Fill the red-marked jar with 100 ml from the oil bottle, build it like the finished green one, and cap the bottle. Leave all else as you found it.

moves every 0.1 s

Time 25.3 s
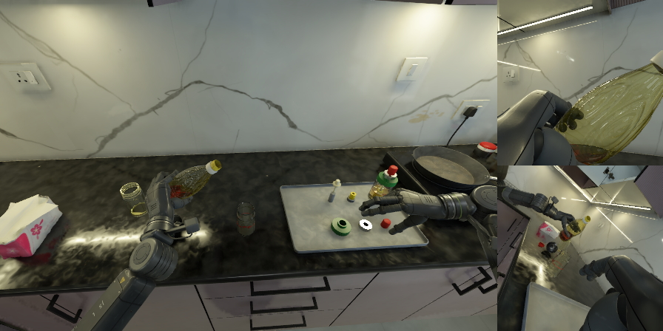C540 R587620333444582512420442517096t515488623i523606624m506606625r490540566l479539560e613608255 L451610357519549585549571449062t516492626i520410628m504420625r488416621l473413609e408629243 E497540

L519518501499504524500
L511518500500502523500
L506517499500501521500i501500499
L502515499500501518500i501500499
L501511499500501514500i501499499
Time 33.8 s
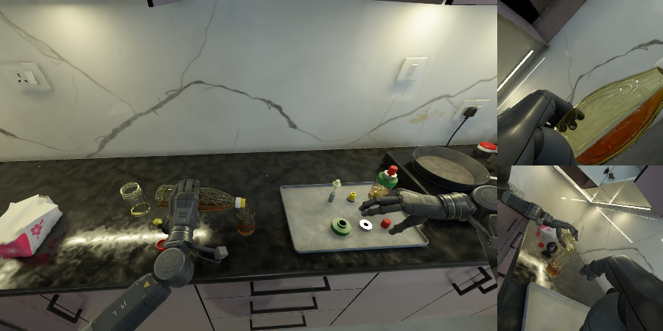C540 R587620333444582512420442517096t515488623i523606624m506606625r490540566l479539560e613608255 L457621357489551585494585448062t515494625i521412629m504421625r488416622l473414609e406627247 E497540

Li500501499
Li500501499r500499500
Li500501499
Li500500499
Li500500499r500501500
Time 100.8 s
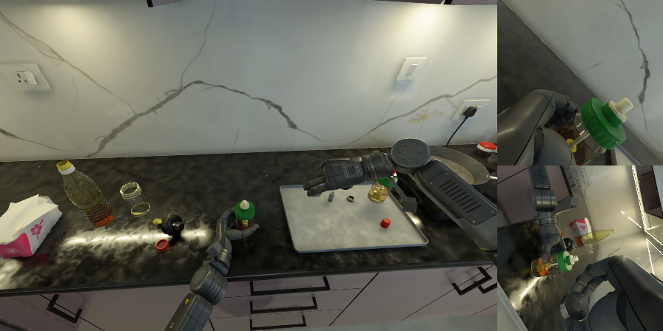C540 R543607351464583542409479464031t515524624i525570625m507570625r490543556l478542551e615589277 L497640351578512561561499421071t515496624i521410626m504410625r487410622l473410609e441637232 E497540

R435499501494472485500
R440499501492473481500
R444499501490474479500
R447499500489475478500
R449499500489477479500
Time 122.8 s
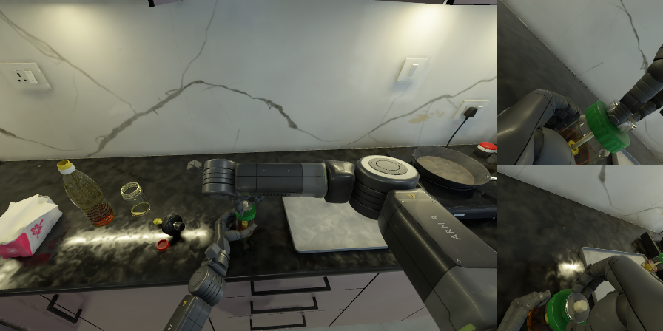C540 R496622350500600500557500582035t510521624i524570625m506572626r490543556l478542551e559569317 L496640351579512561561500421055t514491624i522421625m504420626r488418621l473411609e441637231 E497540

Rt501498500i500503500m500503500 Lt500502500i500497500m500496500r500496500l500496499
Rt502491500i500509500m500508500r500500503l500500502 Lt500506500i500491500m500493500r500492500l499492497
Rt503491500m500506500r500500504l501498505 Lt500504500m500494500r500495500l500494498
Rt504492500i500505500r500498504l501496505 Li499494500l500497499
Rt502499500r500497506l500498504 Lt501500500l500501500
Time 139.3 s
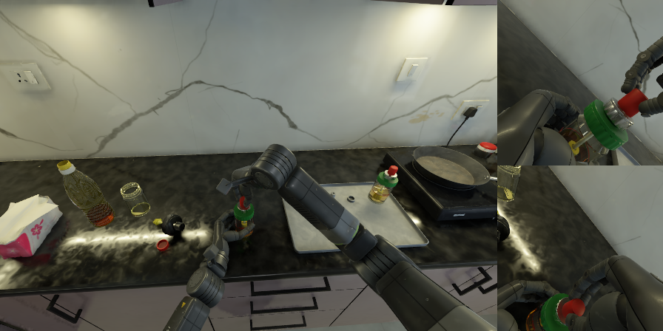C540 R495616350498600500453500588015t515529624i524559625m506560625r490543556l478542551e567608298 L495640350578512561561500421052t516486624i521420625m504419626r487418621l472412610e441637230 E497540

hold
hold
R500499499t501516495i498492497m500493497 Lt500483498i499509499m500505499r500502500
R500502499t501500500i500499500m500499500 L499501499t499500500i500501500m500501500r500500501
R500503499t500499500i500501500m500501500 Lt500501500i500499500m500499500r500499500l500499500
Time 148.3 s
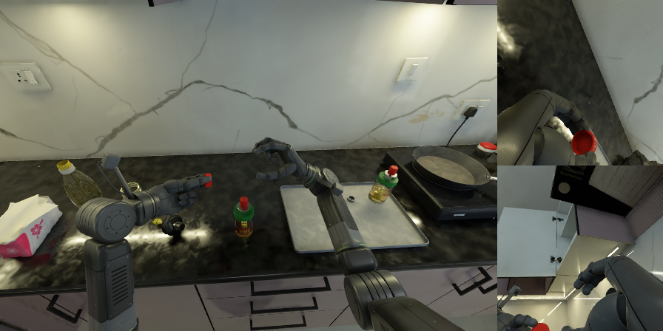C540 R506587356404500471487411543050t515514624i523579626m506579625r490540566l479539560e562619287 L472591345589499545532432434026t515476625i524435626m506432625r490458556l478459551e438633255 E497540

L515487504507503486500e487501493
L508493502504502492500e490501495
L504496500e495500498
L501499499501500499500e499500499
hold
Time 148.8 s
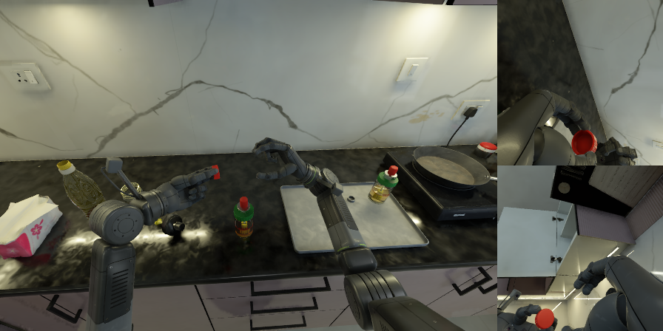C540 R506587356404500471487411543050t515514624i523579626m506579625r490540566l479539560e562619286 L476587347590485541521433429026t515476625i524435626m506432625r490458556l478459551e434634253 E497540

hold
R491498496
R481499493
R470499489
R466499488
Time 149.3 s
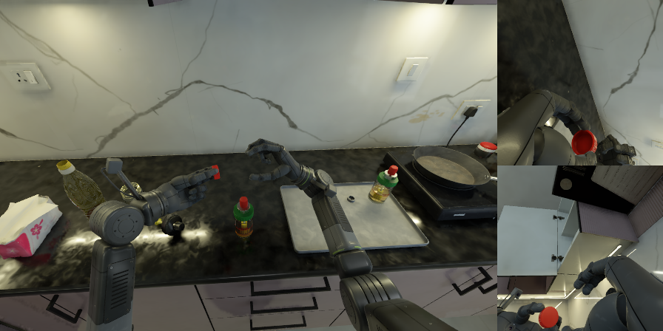C540 R500587354404500471487411544050t515514624i523579626m506579625r490540566l479539560e559621285 L476587347590484541521433429026t515476625i524435626m506432625r490458556l478459551e434634252 E497540

R464498487
R465499488
R469499489
R474499491e489503495
R479499492e493502496
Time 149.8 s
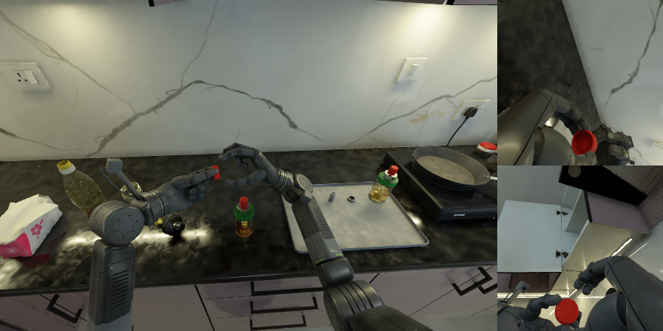C540 R484587349404500471487411544050t515514624i523579626m506579625r490540566l479539560e551623282 L476587347590484541521433429026t515476625i524435626m506432625r490458556l478459551e434634253 E497540

R486499494
R492499497
Lt502482495i498511496r500499499l500499500
hold
hold
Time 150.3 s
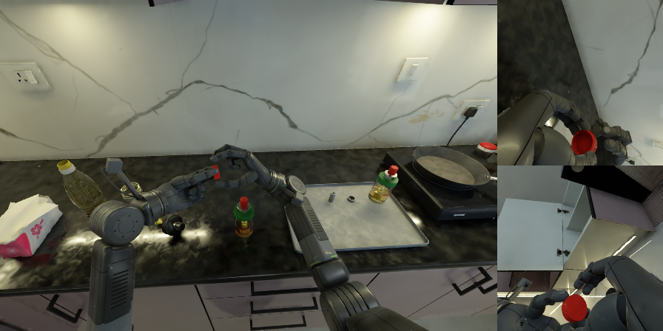C540 R480587348404500471487411543050t515514624i523579626m506579625r490540566l479539560e550623282 L476587347590484541521433429026t515475624i524435625m506432625r490457556l478458551e434634253 E497540

hold
hold
Rt500503500i500497500m500497500
Rt500505500i500495500m500495500
Rt500505500i500495500
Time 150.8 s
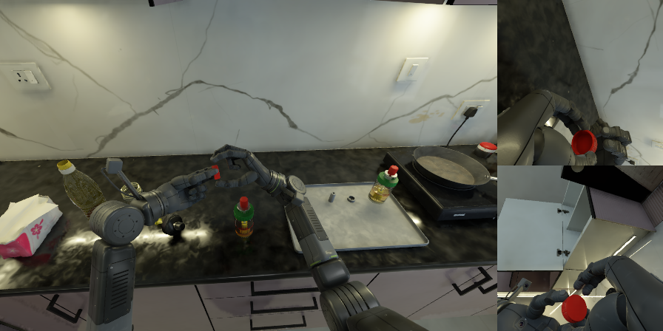C540 R480587348404500471487411543046t515516624i523577626m506577625r490540566l479539560e550623282 L476587347590484541521433429026t515475624i524435625m506432625r490457556l478458551e434634253 E497540

Rt500505500i500494500m500495500
Rt500504500i500494500m500495500
Rt500504500i500494500m500495500
Rt500504500i500494500m500495500
Rt500505500i500494500m500495500
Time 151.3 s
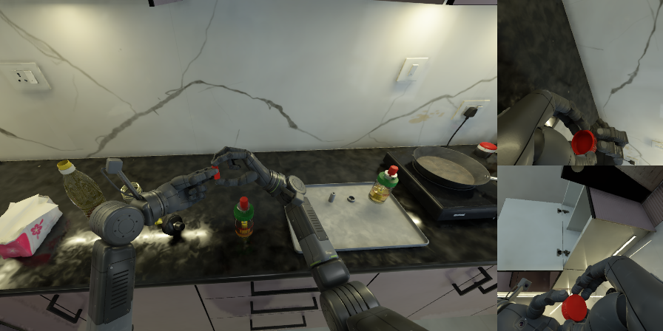C540 R480587348404500471487411543032t515522625i523568626m506569625r490540566l479539560e550623282 L476587347590484541521433429026t515475624i524435625m506432625r490457556l478458551e434634253 E497540

Rt500499500i500494500m500495500
Rt500499500i500499500m500495500
Rt500505499i500496499m500499499
Rt501516497i499493498m500497498r500500498l500500498
Rt502523494i499490497m500494497r500500497
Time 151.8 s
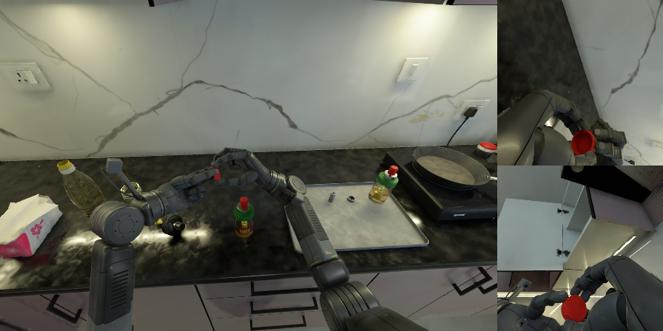C540 R480587348404500471487411543028t515522625i524565626m506566625r490540566l479539559e550623282 L476587347590484541521433429026t515475624i524435625m506432625r490457556l478458551e434634252 E497540

Ri499490497m500492497l501500497
Ri498488497r500500497l501501497
Ri498488496m500491497r500500497 L500499499
Rr500500497l500500498
Rr500500497l500500498
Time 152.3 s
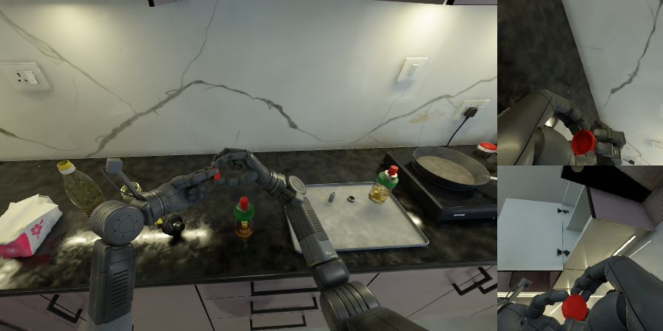C540 R480587348404500471487411543026t515524624i524565626m507565625r490540561l479540555e550623282 L476587347590484541521433429026t515475624i524435625m506432625r490457556l478458551e434634253 E497540

hold
Rr500501497l500501498
Lt501491498i499506499m500503499
Lt500499500i500501500m500501500e492499500
Rr499501498l500501498 Lt500501500i500499500m500499500
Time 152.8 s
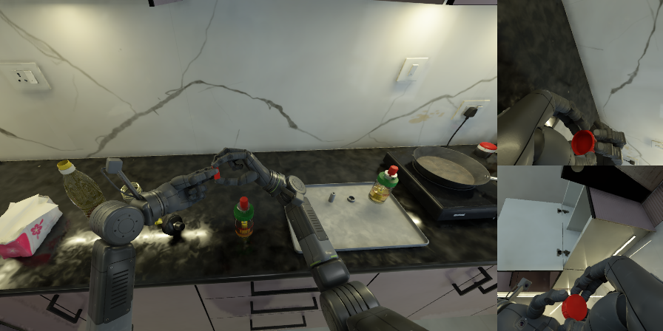C540 R480587348404500471487411543026t515524624i524565626m507565625r491541558l479540553e550623282 L476587347590484541521433429028t515476625i524435626m506432625r490457556l478458551e433634253 E497540

Lt500501500i500498500m500498500
Lt500502500i500498500m500497500
Lt500502500i500497500m500497500
Rr500502499l500501500 Lt500508500i500490500m500492500r500502504l500501503
Lt500512500i500485500m500487500r500501503
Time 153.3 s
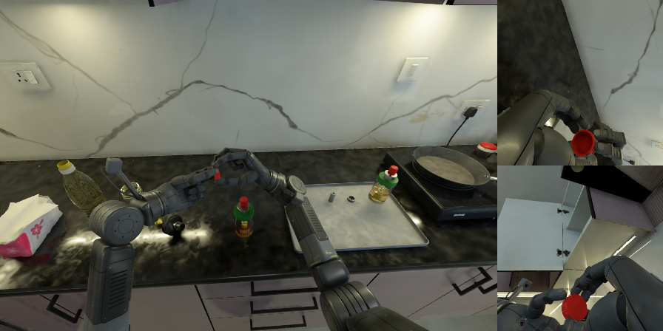C540 R480587348404500471487411543026t515524624i524565626m507565625r490542556l478541551e550623282 L476587347590484541521433429036t515480625i524430626m506427625r490457556l478458551e432634253 E497540

Li500486500r500502507l501502506
Lm500493500r500500504l500501503
Lr500501503
Lr500500502l500500502
Lr500500502
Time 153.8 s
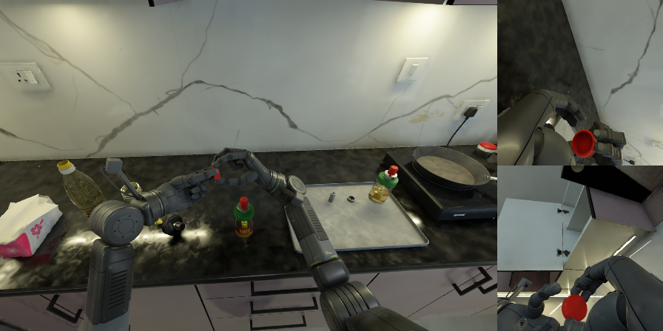C540 R480587348404500471487411543026t515524624i524565626m507565625r490543556l478542551e550623282 L476587347590484541521433429059t515491625i524416626m507416625r490459563l478460556e432634253 E497540

Lr500500502
L500499499r500500502l501500501e495499500
Le490499500
L493500495l500500501e477497495
L480502489r500501501l500501501e463496486
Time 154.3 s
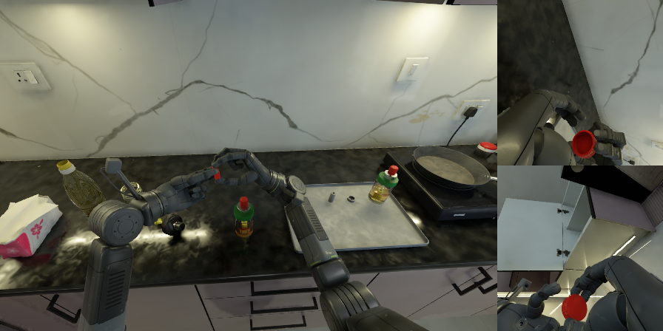C540 R480587348404500471487411543026t515524624i524565626m507565625r490543556l478542551e550623282 L475587346590484541521433429059t515491625i524416626m507416625r490459565l479460558e428633252 E497540

Rt503521495 L469507483501497503500e462496474
R500499498 L463513479504493508500
R501497500502500496500 L470518481507488514500
R503495505506498490500 L485520486509484519500
R504492510510495482500 L499521492511481523500
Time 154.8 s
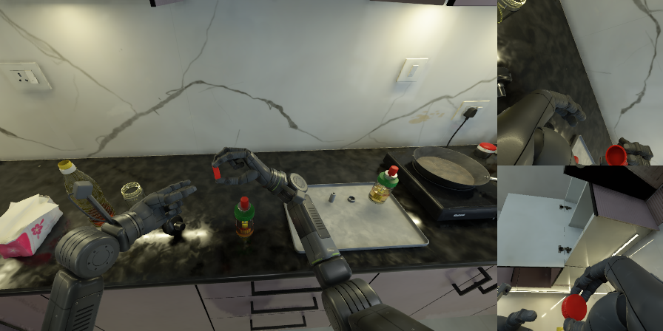C540 R480587349405507471481411541026t516524625i524565626m507565625r490543556l478542551e552622284 L461595339585495553542444429059t515491625i524416626m506416625r490460566l478461559e419634236 E497540

R505491514514493476500 L506522495511480524500e530508468
R505490516516493472500t503522494 L507522496511479523500e522505470
R503490517517493470500t503523493i498487496 L506521495511480523500e518502472
R502490516517493469500 L505520495511481521500e519501477
R501489515517492469500 L504517496509483519500e518500481
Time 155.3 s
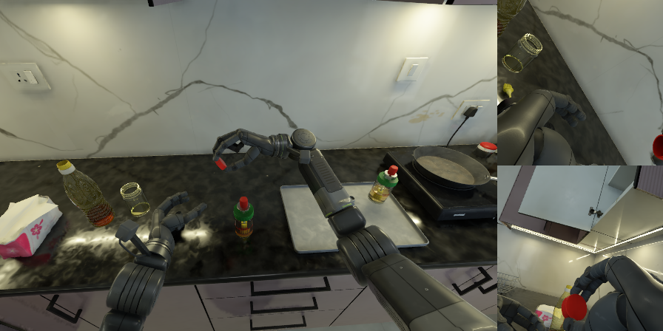C540 R482584356423555468439422514026t516524624i524565626m507565625r490543556l478542551e560601304 L462606338561511578579480442059t515491625i524416626m506416625r490460566l478461559e430636222 E497540

R501490515518492469500 L504514497508486516500e515500487
R501490514518492470500 L503510498506490513500e509500493
R500491514518493470500 L502508498504493508500e504501497
R500491514517493470500 Le501501499
R500492512516493471500 L499500499501499501500
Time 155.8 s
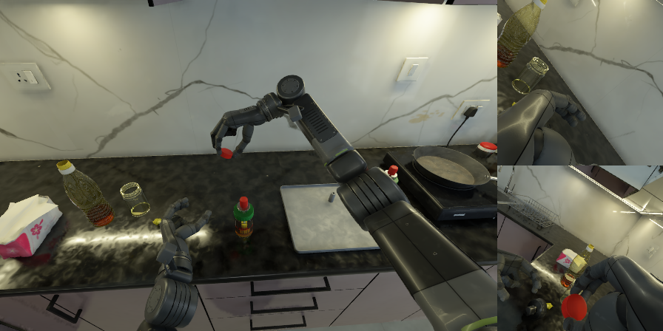C540 R484582364465592482408463486026t516524624i524565626m507565625r490543556l478542551e556573316 L463611337545514588589500454059t515491625i524416626m506416625r490460566l478461559e434636218 E497540

R500493510515493474500
R500495508513495479500
R500496507510496484500
R501497504506498489500
hold
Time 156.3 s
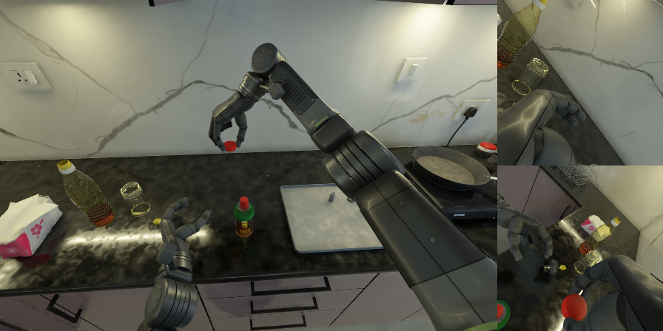C540 R486580369499600499403498475026t516524624i524565626m507565625r490543556l478542551e546557318 L463611338545513588589500454059t515491625i524416626m506416625r490460566l478461559e434636218 E497540

hold
L501499499
hold
hold
hold
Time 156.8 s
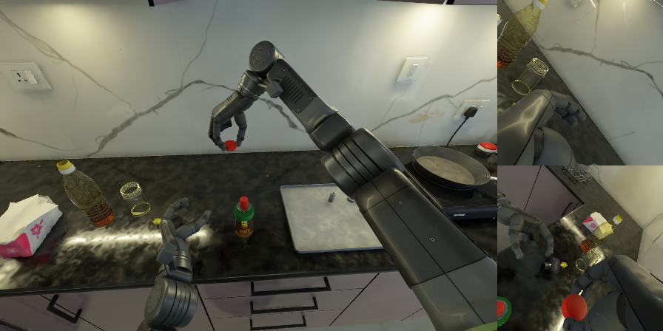C540 R486580369500600499403500475026t516524624i524565626m507565625r490543556l478542551e546556318 L463611337545513588589500454059t515491625i524416626m506416625r490460566l478461559e434636218 E497540

L501499499
hold
L501499498
hold
Rt501522493m499491496
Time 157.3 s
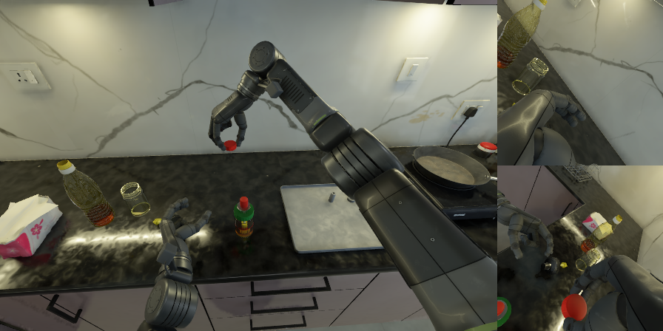C540 R486580369500600499403500475026t516524624i524565626m507565625r490543556l478542551e546556318 L463611337545514588589500454059t515491625i524416626m506416625r490460566l478461559e434636218 E497540

hold
hold
Lt500502500i499496500m500498500r500500501
Lt500509501i498489501m499493501r499501514l501502505
Lt500516500i498483500m498485501r498489539l501499526
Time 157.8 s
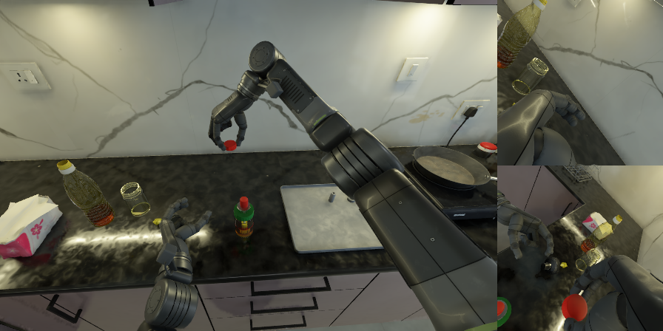C540 R486580369500600499403500475026t515524624i524565626m506565625r490543556l478542551e546556318 L463611337545513588589500454065t515493625i523412626m506414626r490461569l479462560e434636218 E497540

Lt500518499i498484499m498481500r496459553l497476546
Lt500513498i498489498m498485499r498436541l492440540
Lm499491499r499444518l492437518
Lr501472501l494456497
Lr500488498l500487495
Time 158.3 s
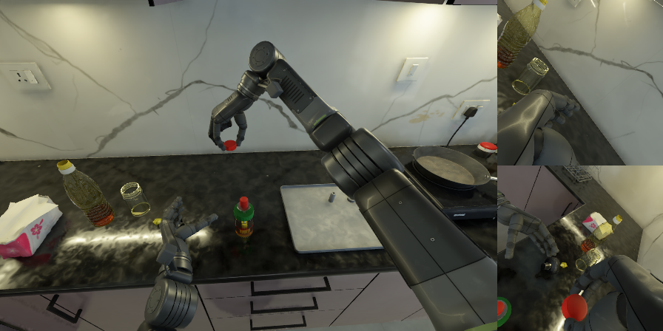C540 R486580369500600499403500475026t515524624i524565626m506565625r490543556l478542551e546556318 L463611337545513588589500454096t515511623i521394624m504394626r487398623l471401605e434636218 E497540

Lr500495499l501494497
hold
hold
B500503500
B500509500
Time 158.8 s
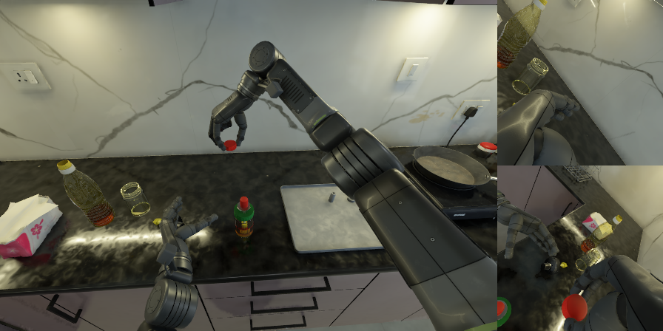C540 R486580369500600499403500475026t515524624i524565626m506565625r490543556l478542551e546556318 L463611337545514588589500454096t515512623i521394624m504394626r487393622l472396603e433636218 E497540

B499517500
B498525500
L496499499 B498532500
B498539500
B497545500
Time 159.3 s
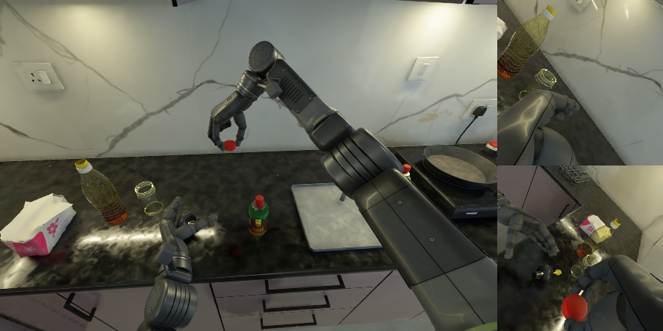C540 R485580369500600499403500475026t515524624i524565626m506565625r490543556l478542551e545556318 L463611337545514588589500454096t515512623i521394624m504394626r487393622l472396603e433636218 E497540

R500499500 B497551500
B497556500
B497560500
B496562500
B496564499
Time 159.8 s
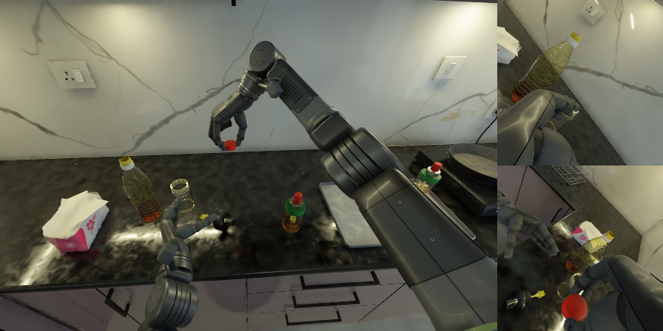C540 R486580369500600499403500475026t515524624i524565626m506565625r490543556l478542551e546556317 L463611337545514588589500454096t515512623i521394624m504394626r487393622l472396603e434636218 E497540

B496565499
B496565500
B496565500
Rt503522494i497486496m500492497 B496563500
B497560500
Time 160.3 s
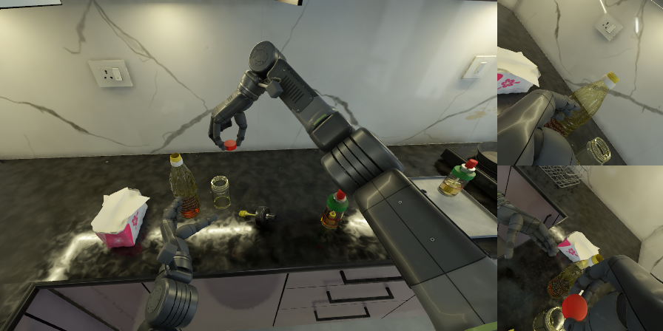C540 R486580369500600499403500475026t515524624i524565626m506565625r490543556l478542551e546556318 L463611337545513588589500454096t515512623i521394624m504394626r487393622l472396603e434636218 E497540

B497557500
B497552500
B497547500
B497541500
B498535500
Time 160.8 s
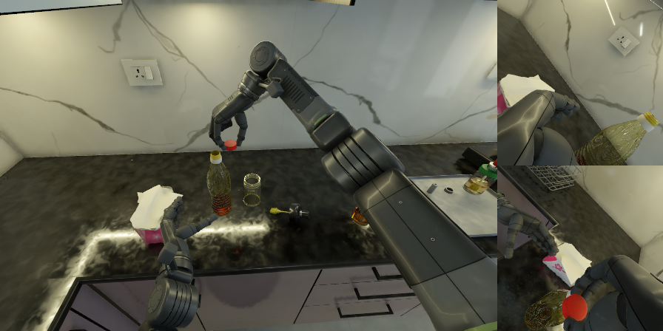C540 R486580369500600499403500475026t516524624i523565626m506565625r490543556l478542551e547556318 L464611337545513588589500454096t515512623i521394624m504394626r487393622l472396603e435636218 E497540

B498528500
B499520500
B499512500
hold
hold
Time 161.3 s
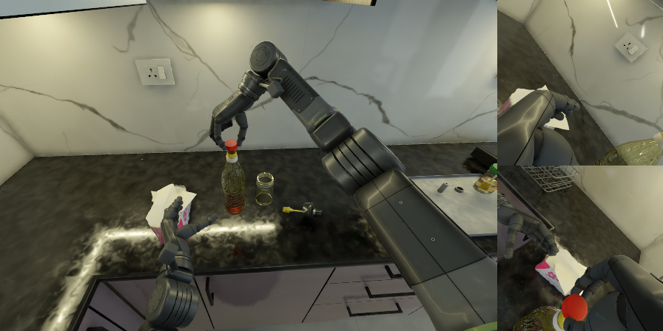C540 R487580369500600499403500475026t516524624i523565626m506565625r490543556l478542551e548556318 L464611337545513588589500454096t515512623i521394624m504394626r487393622l472396603e435636218 E497540

hold
hold
hold
Rt501522494
hold
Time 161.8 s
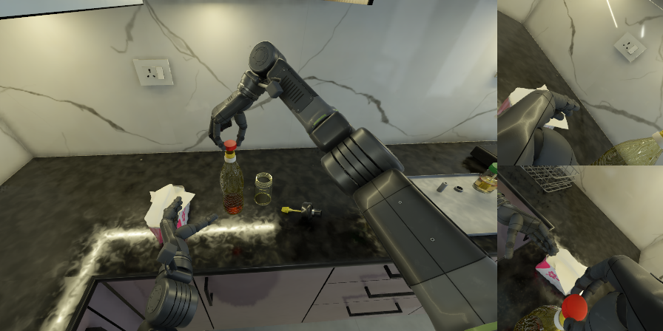C540 R486580369500600499403500475026t516524624i523565626m506565625r490543556l478542551e546556318 L463611337545513588589500454096t515512623i521394624m504394626r487393622l472396603e434636218 E497540

hold
hold
hold
hold
hold
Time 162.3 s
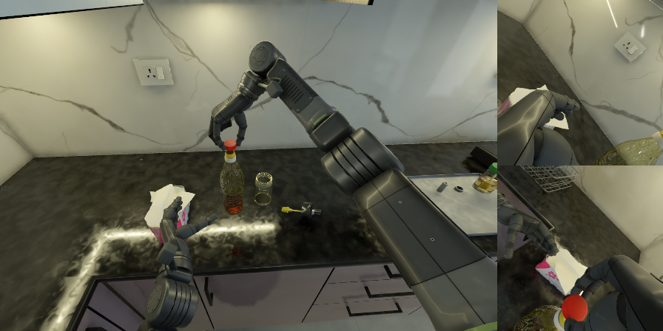C540 R486580369500600499403500475026t515524624i523565626m506565625r490543556l478542551e546556318 L463611337545514588589500454096t515512623i521394624m504394626r487393622l472396603e434636218 E497540

hold
hold
hold
hold
hold
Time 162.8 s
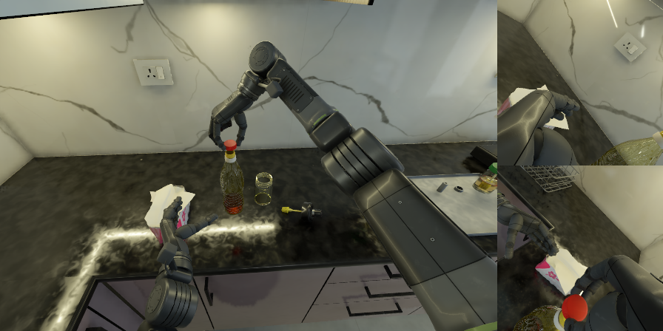C540 R486580369500600499403500475026t515524624i523565626m506565625r490543556l478542551e546556318 L463611337545514588589500454096t515512623i521394624m504394626r487393622l472396603e434636218 E497540

hold
hold
hold
hold
hold
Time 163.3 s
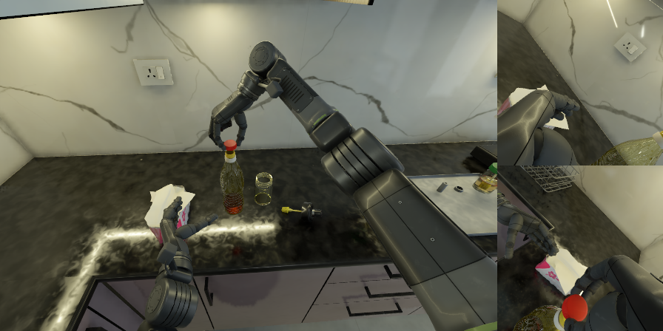C540 R486580369500600499403500475026t515524624i523565626m506565625r490543556l478542551e546556318 L463611337545514588589500454096t515512623i521394624m504394626r487393622l472396603e434636218 E497540

hold
hold
hold
hold
hold
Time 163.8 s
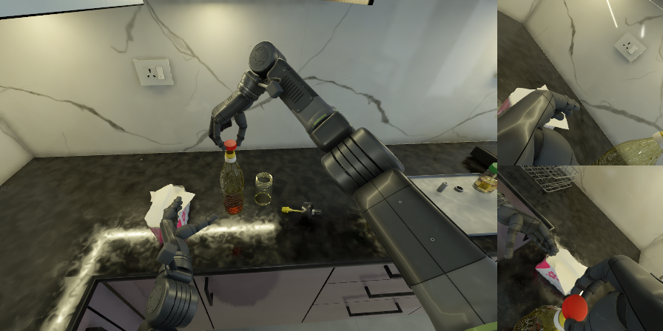C540 R486580369500600499403500475026t515524624i523565626m506565625r490543556l478542551e546556318 L463611337545514588589500454096t515512623i521394624m504394626r487393622l472396603e434636218 E497540

hold
hold
hold
hold
hold
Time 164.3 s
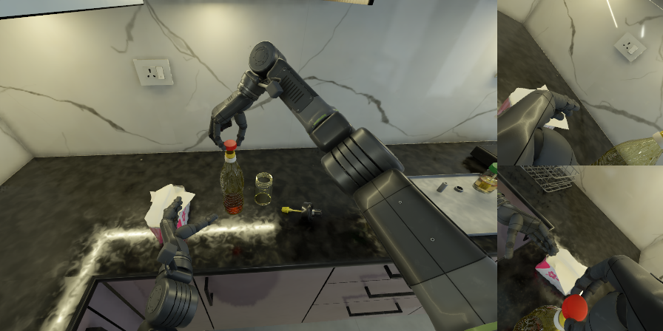C540 R486580369500600499403500475026t515524624i523565626m506565625r490543556l478542551e546556318 L463611337545514588589500454096t515512623i521394624m504394626r487393622l472396603e434636218 E497540

hold
hold
hold
hold
hold
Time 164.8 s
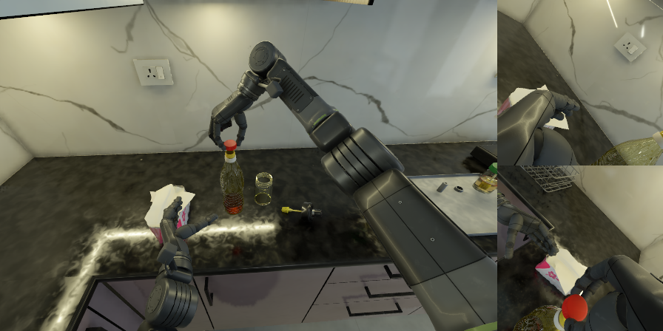C540 R486580369500600499403500475026t515524624i523565626m506565625r490543556l478542551e546556318 L463611337545514588589500454096t515512623i521394624m504394626r487393622l472396603e434636218 E497540

hold
hold
hold
hold
hold
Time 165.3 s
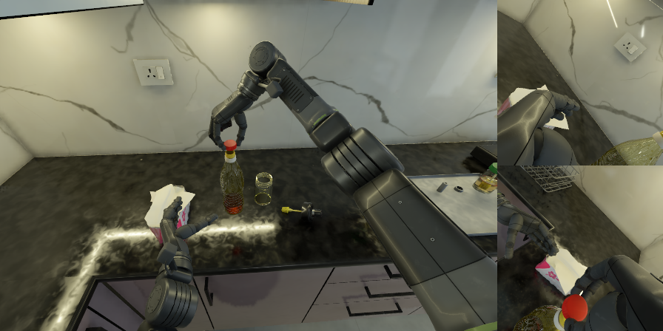C540 R486580369500600499403500475026t515524624i523565626m506565625r490543556l478542551e546556318 L463611337545514588589500454096t515512623i521394624m504394626r487393622l472396603e434636218 E497540

hold
hold
hold
hold
hold
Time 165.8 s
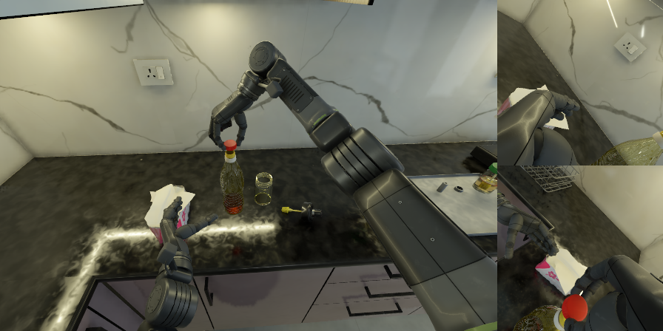C540 R486580369500600499403500475026t515524624i523565626m506565625r490543556l478542551e546556318 L463611337545514588589500454096t515512623i521394624m504394626r487393622l472396603e434636218 E497540

hold
hold
hold
hold
hold
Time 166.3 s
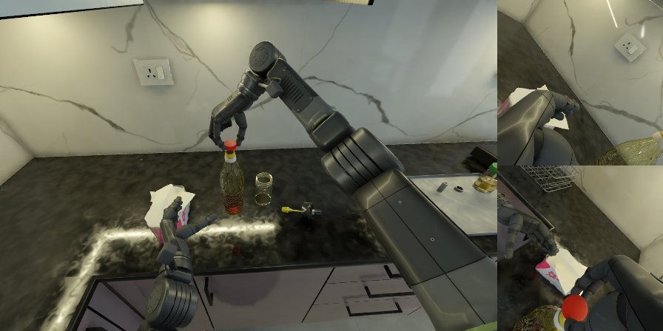C540 R486580369500600499403500475026t515524624i523565626m506565625r490543556l478542551e546556318 L463611337545514588589500454096t515512623i521394624m504394626r487393622l472396603e434636218 E497540

hold
hold
hold
hold
hold
